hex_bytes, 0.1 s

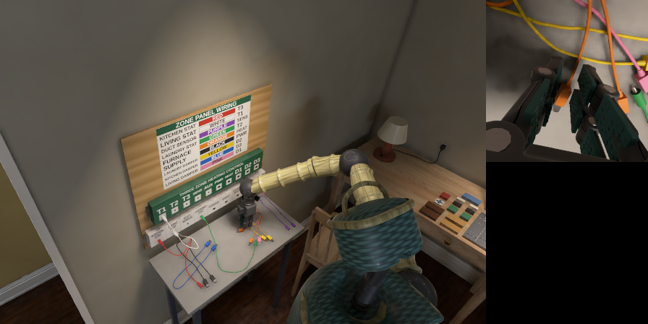R 79 1289 1108, 0 100 -6, 50 -5 -86, 20. Camera 1332, 3 63 78, 100 -5 0

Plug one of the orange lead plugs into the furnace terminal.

8067FC7DE73A80A85ED57
